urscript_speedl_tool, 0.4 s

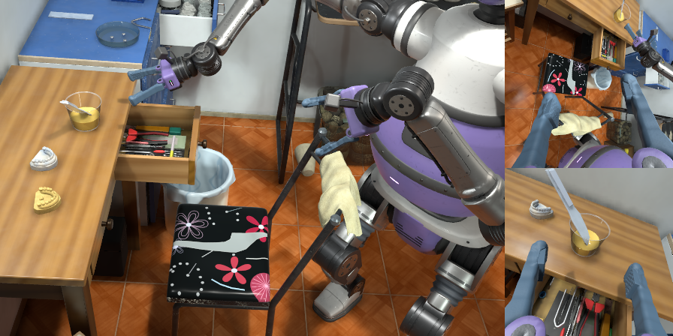R -241 920 1321, -90 39 -17, -18 0 98, 100. L 182 685 897, -57 70 42, -32 -66 68, 80. Camera 1155, 5 67 74, 100 -8 0

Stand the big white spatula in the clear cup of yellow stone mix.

halt
